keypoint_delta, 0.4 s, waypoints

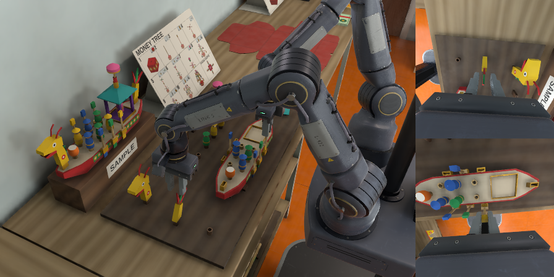R 187 820 1002, 1 100 1, 45 -1 89, 13. L -81 817 755, 0 100 0, -90 0 45, 25. Base. Camera 1746, 0 65 76, 100 0 0

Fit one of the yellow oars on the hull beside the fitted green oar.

R500511500502500504498500496 L500500500 B500500500
